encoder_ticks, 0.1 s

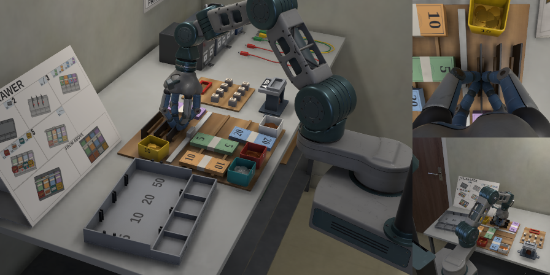R joints -12 20 38 89 -24 56 43, 644 69 42, -6 24 -97, 85 -49 -17, 7, tips 0 -13 156, 13 0 156, 0 13 156, -13 0 156. Torso joints 538. Camera -261 1213 909, 49 -69 -53, -80 -60 4
1909,2275,2482,3056,1773,2686,2538,7,0,-13,156,13,0,156,0,13,156,-13,0,156,538

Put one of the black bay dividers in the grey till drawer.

1910,2275,2463,3047,1755,2712,2560,0,0,-8,153,4,0,151,0,4,151,-4,0,151,538
